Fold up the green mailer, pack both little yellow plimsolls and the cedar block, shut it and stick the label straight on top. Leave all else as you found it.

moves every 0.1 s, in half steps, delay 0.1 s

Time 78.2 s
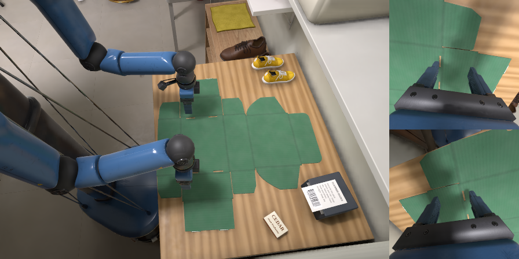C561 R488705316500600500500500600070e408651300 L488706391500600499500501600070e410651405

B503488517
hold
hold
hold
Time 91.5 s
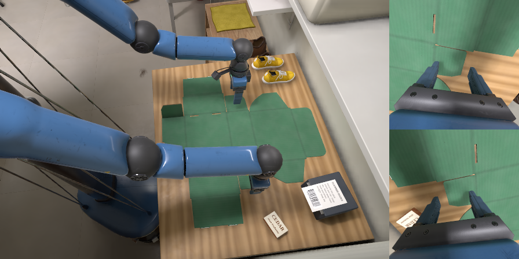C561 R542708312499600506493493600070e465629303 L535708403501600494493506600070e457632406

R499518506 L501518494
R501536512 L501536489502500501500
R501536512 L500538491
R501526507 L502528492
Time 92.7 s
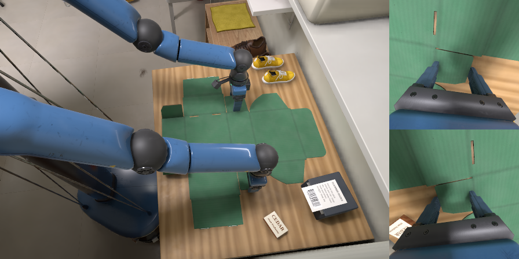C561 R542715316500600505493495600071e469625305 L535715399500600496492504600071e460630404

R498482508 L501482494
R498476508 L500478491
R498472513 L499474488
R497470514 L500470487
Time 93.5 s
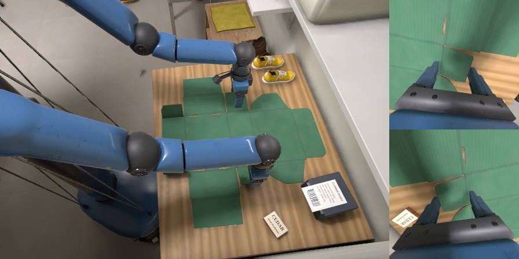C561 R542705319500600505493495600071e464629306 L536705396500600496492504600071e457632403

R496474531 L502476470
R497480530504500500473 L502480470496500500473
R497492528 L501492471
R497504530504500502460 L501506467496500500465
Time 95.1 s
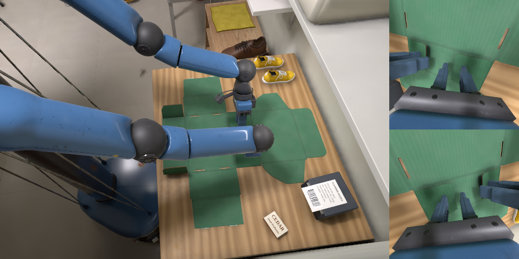C561 R539711347497594534493466594031e469623312 L537710368502594467493533594030e462627398

R504482491492500498500 L503480508507500499500
R502458483485500495500 L498456517517500497500
R500446464478500491500 L496444536523500494500
R500444442471500486504 L490444555529498492504
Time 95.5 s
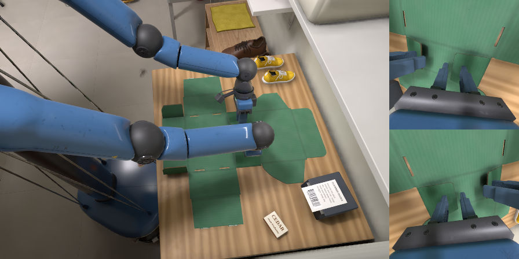C561 R540707345499596529493471596031e465627312 L538707370503596472493528596030e459630398

R501442431474502485500 L488444570529498492500
R500442428479502488513 L489442572524498492513
R486454428486502493500 L475456568516500495500
R466476429492500498516 L455476565507500499517
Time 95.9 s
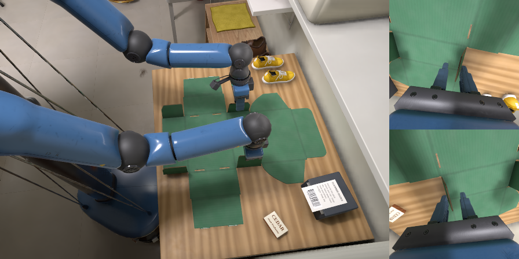C561 R540694331509599511492490599036e456635309 L536694384510599491493509599035e451636400

R448490429 L438490563
R437494429498500499506 L427494562502500501506
R436500426499500502500 L424500563
R443508422499500506506 L431508566500500504506
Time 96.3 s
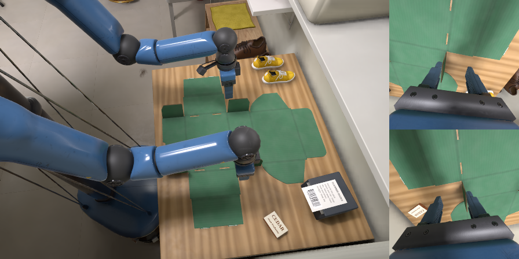C561 R530691316510599507492494599058e445642303 L524691398511599494494506600058e438644405

R452518421499500506500 L438518570501500507500
R458528419499500506506 L444528573501500507506
R463536421498500508500 L449536571501500507500
R468540429498500508500 L456540565501500507500
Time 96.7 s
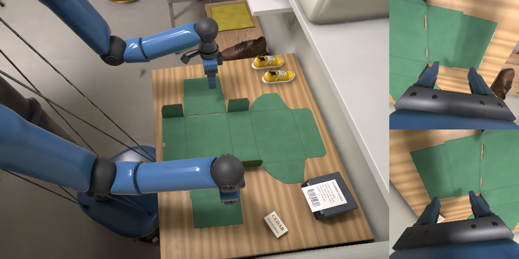C561 R518694298507600507492493599070e435646297 L509694413507600495493506600070e427648409

R476552437498500508500 L464552558500500509500
R480566445498500508500 L473566549500500509500
R491550464 L486552533
R498520486 L496520513
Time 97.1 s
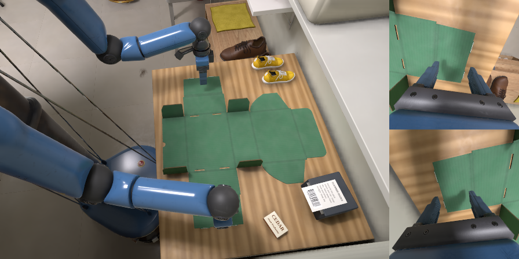C561 R512706284500600507492493599070e433647294 L502706426501600494493506600070e423649412

L499502502
hold
hold
hold
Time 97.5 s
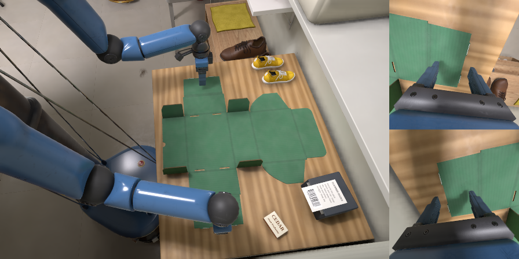C561 R512709282500600506492494599070e434647293 L501708428501600494493506600070e423649412

hold
L499498502
hold
hold
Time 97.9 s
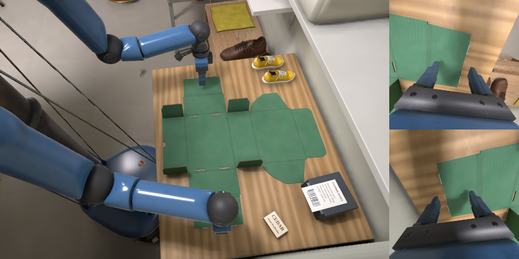C561 R512708282500600506492494599070e433647293 L501708428501600495493505600070e423649412

R497516505499502502500 L503518495499500502500
R497532510 L505534489
R499532511 L505534489
R501526507 L503528490
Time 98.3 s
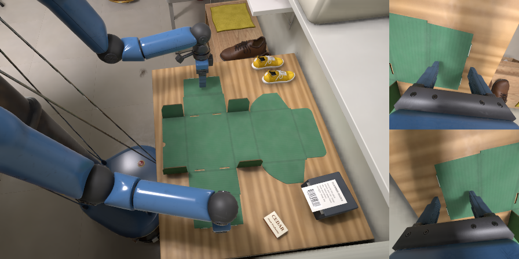C561 R512712284499600506493494600070e434647294 L501712427500600494493506600070e424648412

R499514506 L500516491
R498504508 L500504491
R499502511 L499504488
R499502511 L500502487
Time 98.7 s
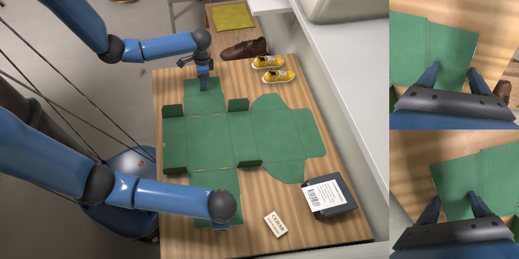C561 R512715285500600505493495600070e434647294 L502715425500600495493505600071e424648412

hold
R500498504 L500500491
R499494506 L500494491
R499488506 L500488491
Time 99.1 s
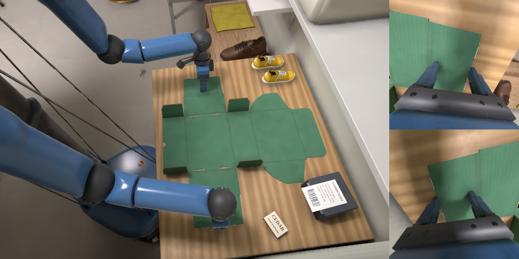C561 R512715286499600505493495600071e434647295 L502715425500600496493504600071e424648411

R498482508 L500482491
R497478510 L498478490
R498474513 L499474488
R497470514 L499470484
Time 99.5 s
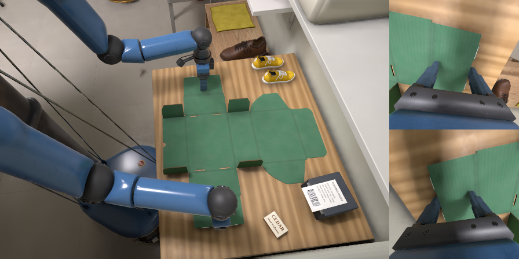C561 R512712286499600504493496600071e433647295 L502712424500600496493504600071e424648411

R497468519 L501466480
R497466523 L500466478
R497466528 L501466471
R496468531 L503468468
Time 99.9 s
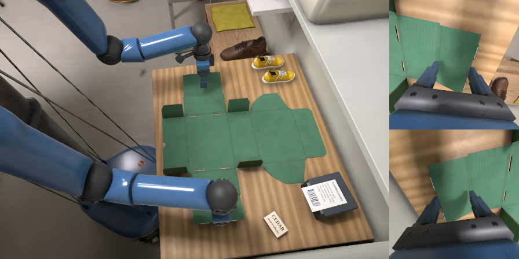C561 R511704288500600504493496600071e433647295 L502704422500600496493504600071e423649411

R496472536 L503472463
R497476538 L502474461
R496480540 L503478459
R497484541504500500492 L503484459494500499491
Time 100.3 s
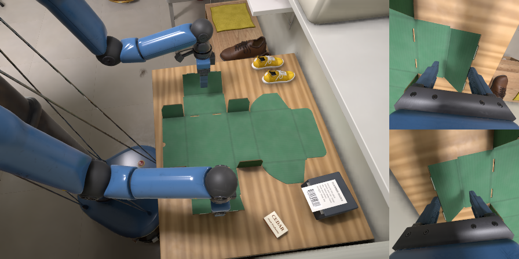C561 R511697294500600504493496600071e432647297 L502697416500600496493504600071e424648409

R497496538504500496500 L502496461496500494500
R497506532505500489480 L501508467496502489479
R497516530507498486500 L500516469496502485500
R497526532506498483482 L501524467496500485465
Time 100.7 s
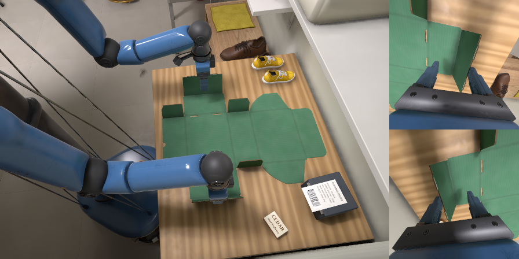C561 R510693301504600504493497600054e430648299 L503693409505600497493504600071e422649407

R498538526503500486500 L501538471500500487500
R500552513496502489486 L501554485505498489475
R502570492485502495500 L500572504514498498500
R504586473475502501488 L497588523522498504488
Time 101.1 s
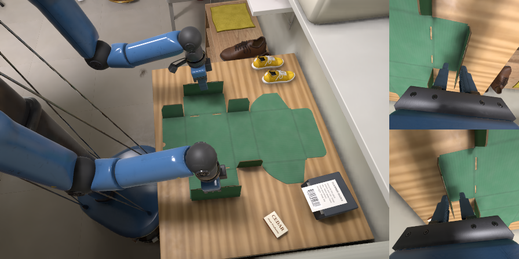C561 R510693306518598502493500600021e423649300 L503693404519598502493500600021e416650406

R514560471 L510550525
R504540478503500499489 L500538522498500499489
R497526487 L495524515
R496524496 L494524504
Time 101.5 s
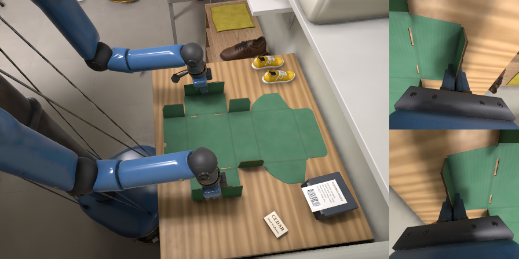C561 R511705301518598491493510599007e421650300 L504706410517598512493490599007e414651406

hold
R498522499 L497522501
R497514501 L498512499
R497502505 L498500495
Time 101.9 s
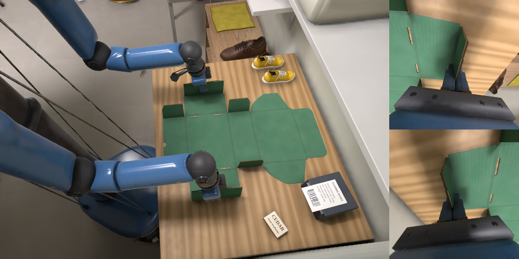C561 R511705300519598493493509599007e421650300 L503706410518598510493491599006e414650406

R497488510 L498486490
R497472514 L498472486
R496456521 L499458479
R497448530 L499450470
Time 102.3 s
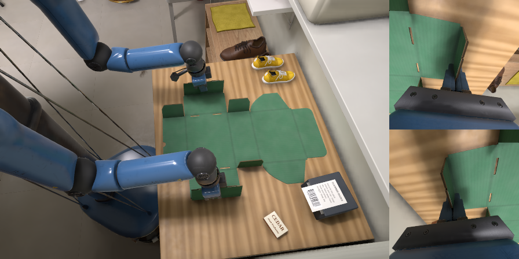C561 R511703301518598490493511599007e420650300 L503703409517598512492489599006e413651406

R496444545 L502444456
R496444558 L504442442
R495454573 L508452426
R495468587 L510466413
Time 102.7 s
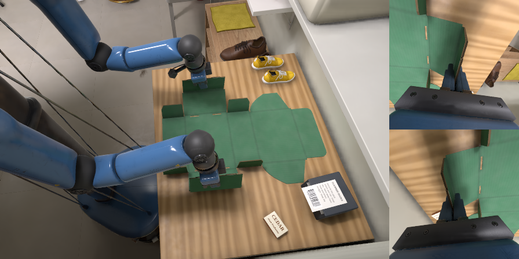C561 R510690307519598488493513599008e422650302 L503690403517597515492487599008e416650404

R495488596 L510486404
R496510594 L508508408
R498526572 L506526429
R500538540 L503536462
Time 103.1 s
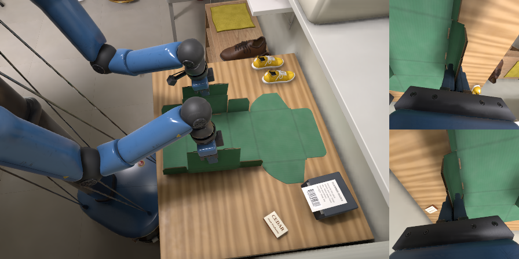C561 R508681325519597488493514599008e427648307 L504681386517597514492487599008e423648400

R504538487 L499538515
R508536439 L497536561
R510550409505500503500 L494550589494500504500
R510564407507500504534 L493562590492500503534
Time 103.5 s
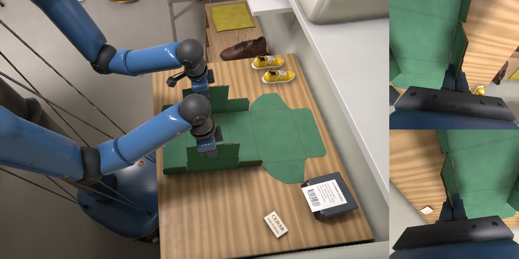C561 R509680324519598492493509599007e427648306 L504681386518598511492491599006e422649401

R507558445509502504500 L497556552
R504534488 L499532511492502503500
hold
hold
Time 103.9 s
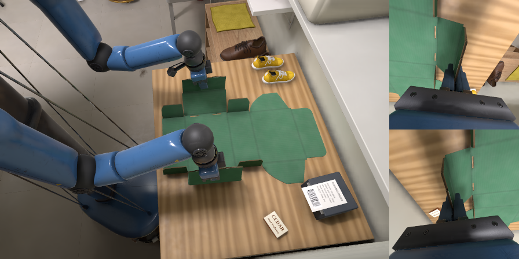C561 R509687311519598493493508599012e423650302 L503688399518598509493492599015e417650404

L502498501496498500500
hold
hold
R497500492503500499520 L497502505498500499520
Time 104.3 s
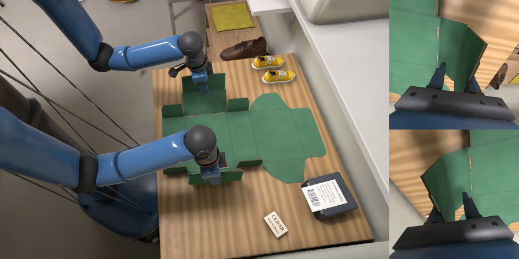C561 R510689312517598496493506600041e423650302 L504689399517598507493495600040e417650405

R500508464506500501500 L495508533494500499500
R494514439511500501500 L484514559491500500500
R461512452 L455512542493500501500
R424504478 L424504509
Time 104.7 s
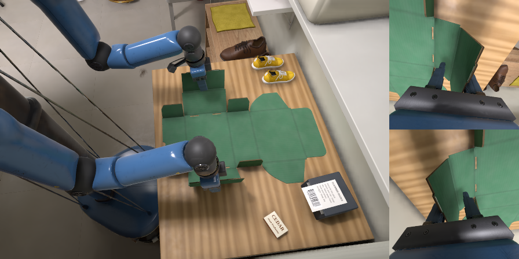C561 R509690304517599501493501600050e421650300 L502690406517599502493499600050e414651406

R400500490 L409500495
R396498493498498499500 L410498493501500498500
R418500495498492499500 L425500494
R446502500497486496494 L444502492500500496493
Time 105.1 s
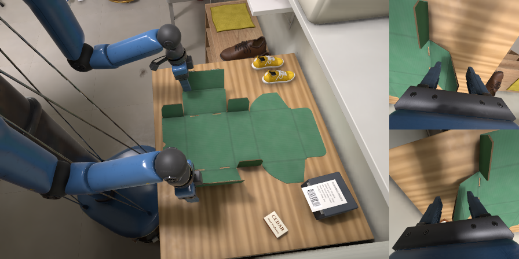C561 R490690301518598501493500600061e402651299 L484690406517598501493500600060e397651407

R467502513495480493500 L461504483502500487500
R474500525494474490490 L473504469502500479488
R476496539494470490500 L479502452501500476500
R478494549492470489486 L482502437502500474490
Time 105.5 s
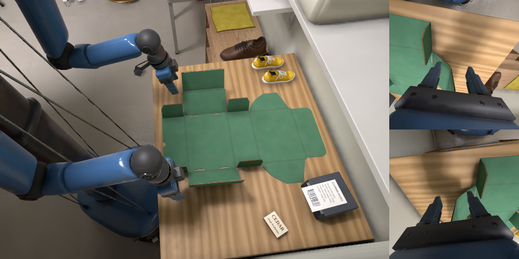C561 R481690304523597501478504597061e389650298 L475691402527596502493500600052e380649408

R483494561493470487500 L492502422502500474500
R490494564495472488500 L501502418501500476500
R497498541496484494500 L504502446501500485500
hold
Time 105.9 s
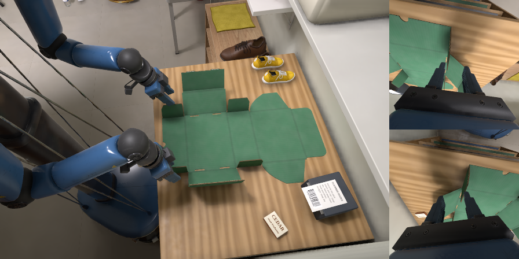C561 R477689316531595501458513590047e384649292 L472691387545589504492500600042e375647419

L503502499
R498500499502500501500
hold
hold
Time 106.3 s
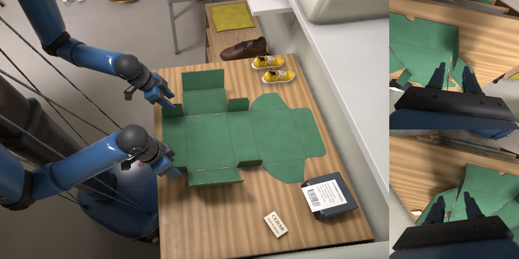C561 R477689318531595501456513589047e384649292 L473691384547588504492500600042e375647421

hold
hold
L502502501
hold
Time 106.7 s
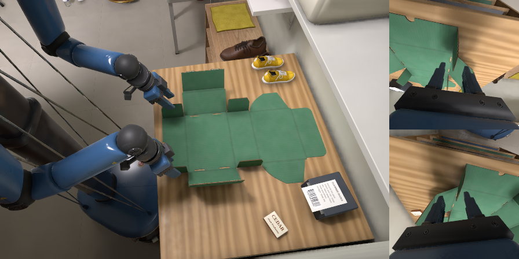C561 R477689318531595502456513589047e384649292 L472691385547588504492500600042e375647421

R500500500
hold
hold
R499500515497488496500 L504520500500500487497
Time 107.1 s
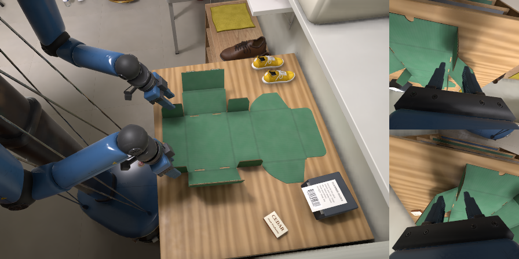C561 R477689318531595502456513589047e384649292 L473691385547588504492500600042e375647420

R497500528495478493497 L511540501502500474500
R495500533494476490500 L511546501502500470500
R492498534494476490500 L510544498503500468493
R493498532494474490500 L510546498503500468500
